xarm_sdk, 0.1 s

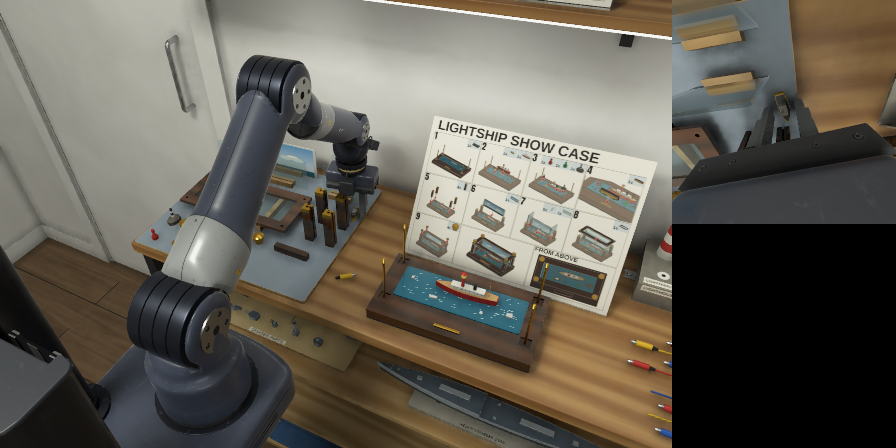R 631 27 28, 0 0 -100, 16 -99 0, 32. Base. Camera -265 -458 877, 65 39 -66, 47 -88 -6
arm.set_servo_cartesian([631.3, 27.0, 27.9, 180.0, 0.0, 9.0])
arm.set_gripper_position(246)
base.move(0.0, 0.0, 0.0)

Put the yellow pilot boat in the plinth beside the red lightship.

arm.set_servo_cartesian([631.1, 27.1, 22.0, 179.9, -0.1, 9.0])
